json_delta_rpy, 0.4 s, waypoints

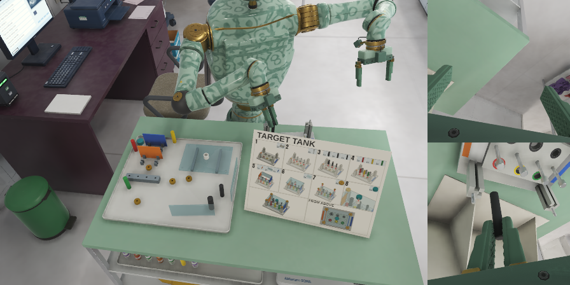R 485 -42 173, 51 20 -84, -35 94 1, 11. L 428 378 231, 38 0 -92, 0 100 0, 110. Base. Camera 1342 -380 1056, -68 9 -73, 21 97 -8

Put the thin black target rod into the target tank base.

{"right": {"position": {"x": -26.3, "y": 104.6, "z": -5.8}, "rotation": {"roll": 0.5, "pitch": 0.1, "yaw": 7.6}, "grip": 0.00}, "left": {"position": {"x": -0.1, "y": -0.1, "z": 0.1}, "rotation": {"roll": -0.1, "pitch": 0.0, "yaw": 0.0}}, "base": {"forward": 0.0, "left": -0.1, "turn_left": 0.0}}
